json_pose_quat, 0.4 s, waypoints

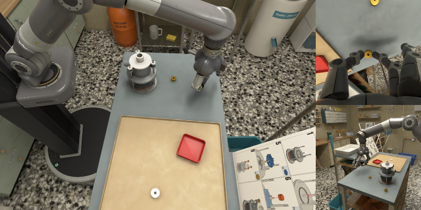R 710 -142 945, -1 0 -100, 70 71 -1, 20, tips 0 -23 176, 30 98 176, 0 20 177, -30 98 176. Camera 476 -603 1563, 6 53 -85, 99 -14 -2
{"arm": {"position": [0.710, -0.142, 0.945], "rotation": [0.006, -0.379, -0.925, 0.001], "gripper": 0.020, "thumb": [0.000, -0.023, 0.176], "index": [0.030, 0.098, 0.176], "middle": [0.000, 0.020, 0.177], "ring": [-0.030, 0.098, 0.176]}}

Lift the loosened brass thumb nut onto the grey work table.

{"arm": {"position": [0.717, -0.146, 0.892], "rotation": [-0.001, -0.379, -0.925, 0.000], "gripper": 0.006, "thumb": [0.000, -0.014, 0.172], "middle": [0.000, 0.007, 0.173]}}
